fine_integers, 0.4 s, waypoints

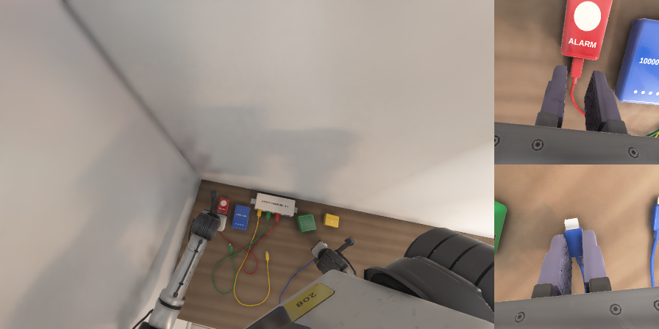R 29 -276 38, 8 -27 -96, -96 -29 0, 15. L 348 36 64, 22 -20 -95, -67 -74 0, 22. Base. Head -29 69. Camera 209 -27 896, 32 -17 -93, -48 -88 0
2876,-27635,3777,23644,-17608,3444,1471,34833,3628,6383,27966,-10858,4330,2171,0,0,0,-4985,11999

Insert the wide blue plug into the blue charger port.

12038,-18316,4765,27696,-11668,4092,0,34856,3649,6390,27967,-10859,4331,2171,-8,4,0,-4961,11999
